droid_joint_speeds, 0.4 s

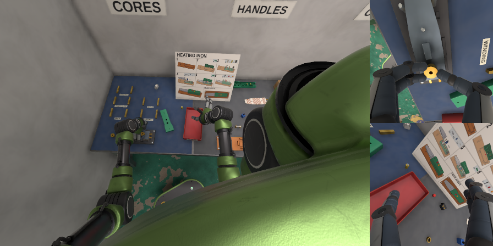R joints 28 -17 112 30 -78 18, 481 -351 151, 78 -25 -58, 20 -77 60, 126, tips 0 -75 146, 12 74 147, -12 74 147. L joints -20 10 75 21 -52 145, 538 17 48, -3 2 -100, 68 -73 -3, 16, tips 0 18 129, 12 -15 130, -12 -15 130. Torso joints 750. Base. Head -28 63. Camera 89 -32 945, 39 -21 -89, -48 -88 0

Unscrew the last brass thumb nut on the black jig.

[0.00, 0.00, 0.00, 0.00, 0.00, 0.00, 0.00, 0.000, 0.000, 0.000, 0.000, 0.000, 0.000, 0.000, 0.000, 0.000, -0.01, -0.01, 0.01, -0.08, 0.03, 0.14, 0.99, 0.000, 0.000, 0.000, 0.000, 0.000, 0.000, 0.000, 0.000, 0.000, 0.000, 0.000, 0.000, 0.000, 0.00, 0.00]
